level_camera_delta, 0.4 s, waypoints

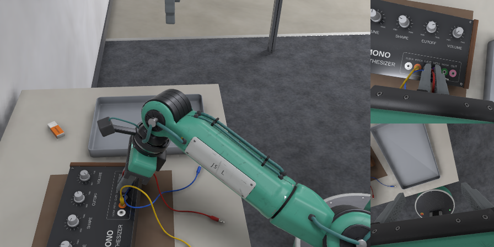R -29 429 942, 0 100 0, 9 0 100, 110. L -127 647 576, -45 89 0, 0 0 100, 7. Camera 732, 0 64 76, 100 0 0

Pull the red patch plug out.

R500500500 L506498498500500500494
